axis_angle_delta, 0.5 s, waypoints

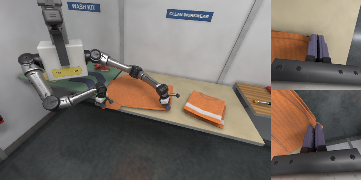R 341 210 839, 0 0 -100, 66 -75 0, 4. L 544 701 840, 32 31 -90, 70 -72 0, 3. Base. Camera 1164 105 1555, -75 35 -57, 39 92 5

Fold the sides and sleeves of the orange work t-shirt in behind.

right position: 0.0 0.0 0.0; gripper: 0.6
left position: 0.0 -0.4 -1.3; rotation: -0.70 0.65 0.28 14.5; gripper: 0.0
